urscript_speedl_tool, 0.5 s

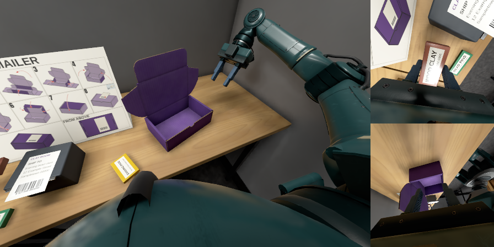R 135 241 449, -48 77 -42, 64 -2 -77, 50. L -537 314 115, 0 100 0, 46 0 -89, 50. Base. Head -16 48. Camera 398, 0 74 67, 100 0 0

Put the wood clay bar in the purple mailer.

speedl(in_tool([0.000, 0.000, 0.000, 0.00, 0.00, 0.00]), a=5) # right
rq_move(139) # right
speedl(in_tool([0.107, 0.032, -0.084, 0.00, 0.02, 0.54]), a=5) # left
rq_move(146) # left
set_base([0.000, 0.000, 0.000])
set_head([0.00, 0.00])
